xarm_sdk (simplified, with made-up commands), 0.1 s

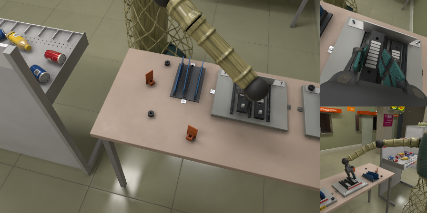R 898 -128 73, -42 46 -78, 74 67 0, 41. Base. Camera 1289 -842 990, -47 31 -83, 54 84 1
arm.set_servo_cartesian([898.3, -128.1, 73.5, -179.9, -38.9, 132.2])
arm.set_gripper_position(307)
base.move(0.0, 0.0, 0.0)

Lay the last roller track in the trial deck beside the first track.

arm.set_servo_cartesian([899.3, -127.8, 71.1, -179.9, -38.9, 132.2])
arm.set_gripper_position(237)
